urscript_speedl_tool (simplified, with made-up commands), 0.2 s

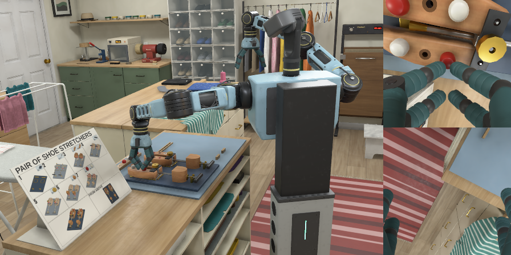R 272 309 1903, -1 100 1, -100 -1 -9, 112, tips 19 -66 131, 19 66 131, -19 66 131, -19 -66 131. L -239 636 1481, -3 99 -14, 97 0 -23, 3, tips 18 10 130, 19 -9 130, -19 -9 130, -19 9 130. Base. Camera 1605, -2 31 95, 100 5 0

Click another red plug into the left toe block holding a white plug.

right: speedl(in_tool([0.000, 0.000, 0.000, 0.00, 0.00, 0.00]), a=5)
right: rq_move(0)
right: set_thumb([0.000, 0.000, 0.000])
right: set_index([0.000, 0.000, 0.000])
right: set_middle([0.000, 0.000, 0.000])
right: set_ring([0.000, 0.000, 0.000])
left: speedl(in_tool([0.000, 0.000, 0.005, 0.00, 0.00, 0.00]), a=5)
left: rq_move(240)
left: set_thumb([0.000, 0.000, 0.000])
left: set_index([0.000, 0.000, 0.000])
left: set_middle([0.000, 0.000, 0.000])
left: set_ring([0.000, 0.000, 0.000])
set_base([0.000, 0.000, 0.00])
